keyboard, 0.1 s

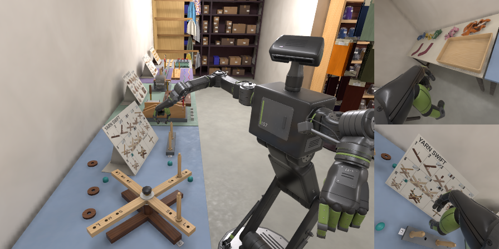R -134 557 1248, -2 100 1, -99 -2 12, 28, tips 15 25 124, 23 68 125, 6 68 125, -10 40 66, -21 39 59. L 292 398 373, 0 100 0, 57 0 82, 38, tips 15 -11 114, 15 -83 115, 6 -43 74, -10 -40 66, -21 -39 59. Base. Camera 772, 1 42 91, 100 -1 0

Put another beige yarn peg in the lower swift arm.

R> d7 f4 w25 e2
